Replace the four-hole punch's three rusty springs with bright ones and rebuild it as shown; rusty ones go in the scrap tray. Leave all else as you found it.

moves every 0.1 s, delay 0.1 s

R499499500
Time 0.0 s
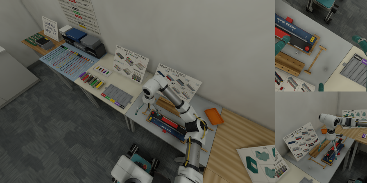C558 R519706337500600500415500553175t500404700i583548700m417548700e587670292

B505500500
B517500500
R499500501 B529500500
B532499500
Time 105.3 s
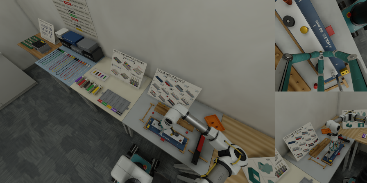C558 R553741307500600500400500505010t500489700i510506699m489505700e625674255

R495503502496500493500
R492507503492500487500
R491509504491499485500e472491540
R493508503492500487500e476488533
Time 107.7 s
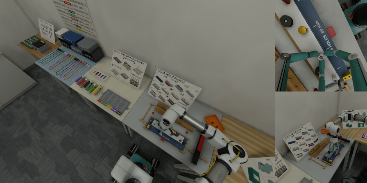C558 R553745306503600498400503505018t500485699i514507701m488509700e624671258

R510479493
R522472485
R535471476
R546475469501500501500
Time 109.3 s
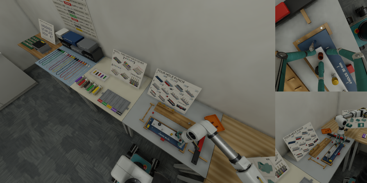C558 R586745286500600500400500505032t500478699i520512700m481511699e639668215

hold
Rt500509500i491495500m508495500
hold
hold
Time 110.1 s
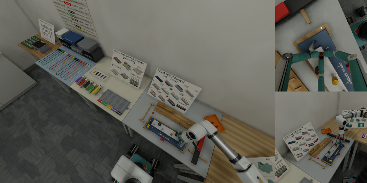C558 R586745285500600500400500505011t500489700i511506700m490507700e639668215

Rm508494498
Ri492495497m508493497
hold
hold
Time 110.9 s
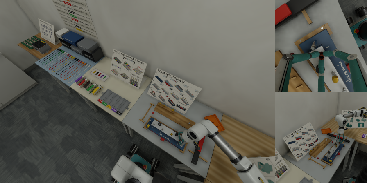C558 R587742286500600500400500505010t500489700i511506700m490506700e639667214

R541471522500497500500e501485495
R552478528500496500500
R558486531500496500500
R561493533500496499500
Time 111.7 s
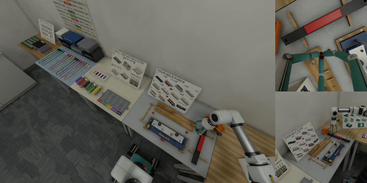C558 R623733305499600499400499498010t500489700i511506700m490506700e639662217

R561509533501496499500
R561511533501496499500
R560514532501497498500
R560516532501497498500
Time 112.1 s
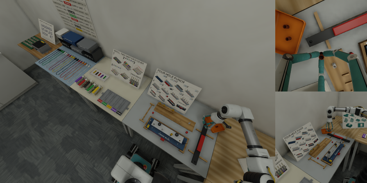C558 R644736316498600500400498493010t500489700i511506700m490506700e637664226

R557519530501497498500
R552520528500497498500
R539520521500497498500
R526518515
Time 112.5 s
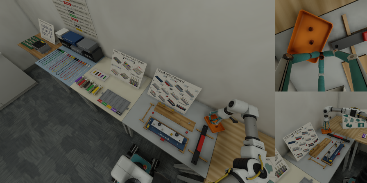C558 R663743326499600499401499490010t500489700i511506700m490506700e633666240

R514512507
R505506503
hold
hold
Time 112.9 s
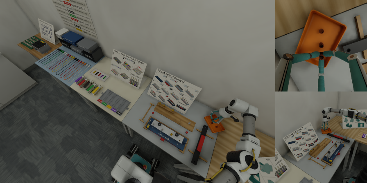C558 R668747329500600499401500488010t500489700i511506700m490506700e629667248

hold
hold
R499506498
R499515497
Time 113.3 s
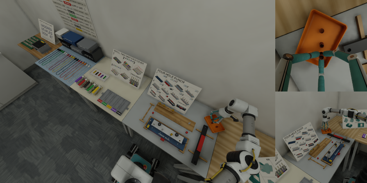C558 R668748329500600500401500488010t500489700i511506700m490506700e629668248

R499522497
R498523499
R498517499
hold
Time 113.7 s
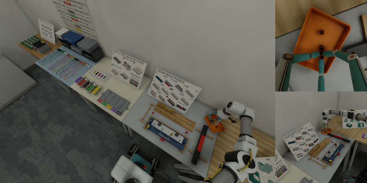C558 R669754329500600500401500488010t500489700i511506700m490506700e629671248

hold
hold
hold
R498498500t500500499i499500500m500499500
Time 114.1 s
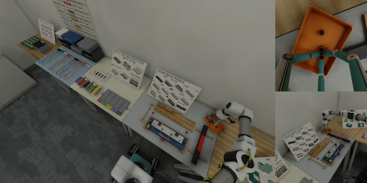C558 R669756329500600500401500488010t500489700i511506700m490506700e629672249

R498497500t500501500i500500501m500500501
Rt500499500i501500500m499500500
R498495499t500499500i501501499m499501499
R498490499t500498500i502501499m498501499
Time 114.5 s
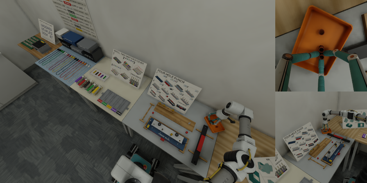C558 R668756329500600500401500488013t500488700i512506701m489507701e629672249

R495482499500501500500t500497500i502501500m498501500
R486473499500502500500t500492500i506504500m494503500
R475465498500503500500t500491500i507504500m493504500
R461466496500504500500i505503500e510485480
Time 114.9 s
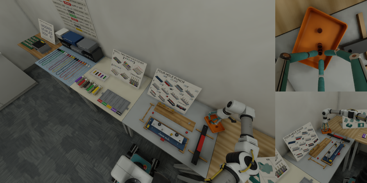C558 R666750329500600500401500490024t500482700i516509700m485509700e629670247

R448471495500505500500i502501500
R439480495500506501500
R435489496500506501500
R434497496500506501500
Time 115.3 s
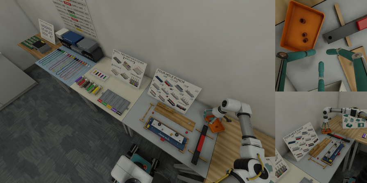C558 R650742328501600500400501496032t500477700i519511700m481512700e633665240

R434504495500505501500
R438511495500505501500
R445516496499505501500
R459519497499504501500
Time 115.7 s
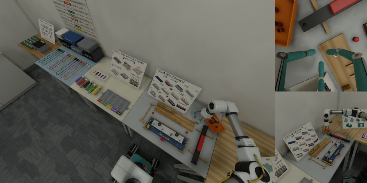C558 R629744326501600501400501502032t500477700i519511700m481512700e634666237

R473519498
R486512499
R494506499500501500500
hold
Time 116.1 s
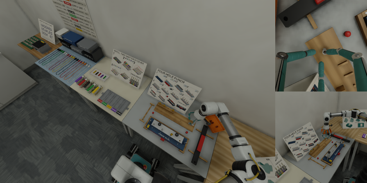C558 R620749326500600500400500505032t500477700i519511700m481512700e634669238

hold
hold
R495498496
R492498492
R493498492
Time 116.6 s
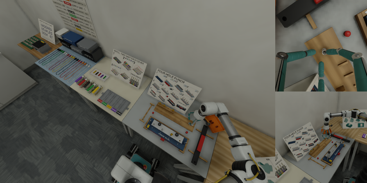C558 R620750325500600500400500505032t500477700i519511700m481512700e634670238

hold
hold
hold
R498504499
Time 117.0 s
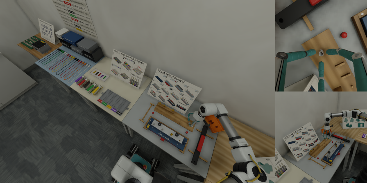C558 R618750323500600500400500505032t500477700i519511700m481512700e634670236

R498510499
R498515500
R499516500
R499512500
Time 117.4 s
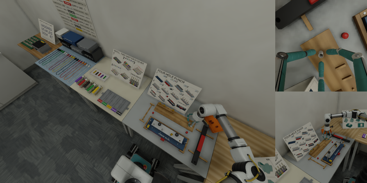C558 R618753323500600500400500505032t500477700i519511700m481512700e634671236

hold
hold
hold
hold
Rt500510500i491495500m509494500
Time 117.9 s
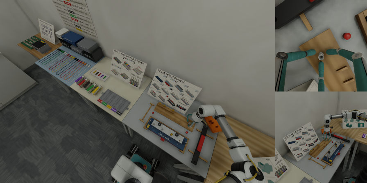C558 R618756323500600500400500505032t500477700i519511700m481512700e634672236

hold
Rt500510499i492495499m508495499
hold
Ri498499499m502499499
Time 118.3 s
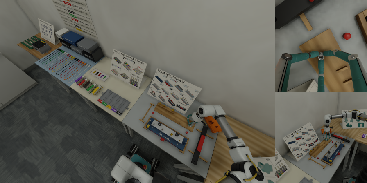C558 R618756323500600500400500505013t500487700i511506700m489506700e634672236

Rt500503499i496498499m504498499
Rt500505499i495498499m505498499
Ri494497500m506497499
Rt500506500i493496500m507496499
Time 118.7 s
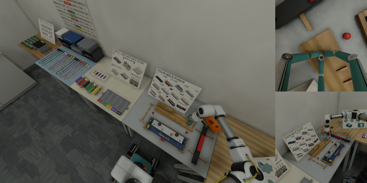C558 R618756323500600500400500505011t500489699i510507700m489506700e634672236

Ri492494499m508495498
Rt500506499i492494497m509495497
hold
hold
